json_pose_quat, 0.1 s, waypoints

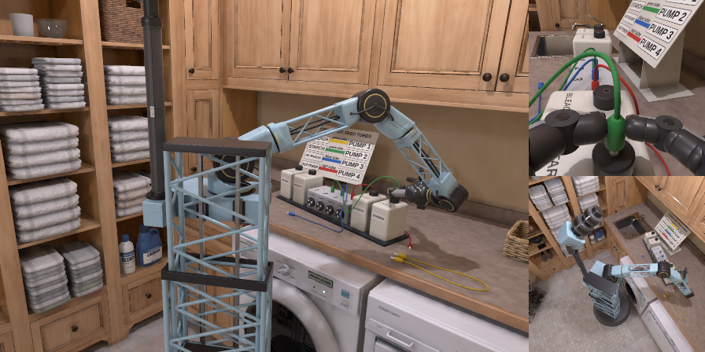R 499 -600 1177, 77 61 -17, 62 -79 1, 11, tips 0 -19 157, 30 95 176, 0 15 159, -30 94 177. Base. Camera -1172 -322 1669, 95 16 -27, 18 -98 2
{"arm": {"position": [0.499, -0.600, 1.177], "rotation": [0.209, -0.723, -0.253, -0.609], "gripper": 0.011, "thumb": [0.000, -0.019, 0.157], "index": [0.030, 0.095, 0.176], "middle": [0.000, 0.015, 0.159], "ring": [-0.030, 0.094, 0.177]}, "base": [0.000, 0.000, 0.000]}

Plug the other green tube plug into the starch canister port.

{"arm": {"position": [0.499, -0.600, 1.174], "rotation": [0.209, -0.727, -0.251, -0.604], "gripper": 0.000, "thumb": [0.000, -0.006, 0.149], "index": [0.030, 0.094, 0.177], "middle": [0.000, -0.008, 0.146]}}
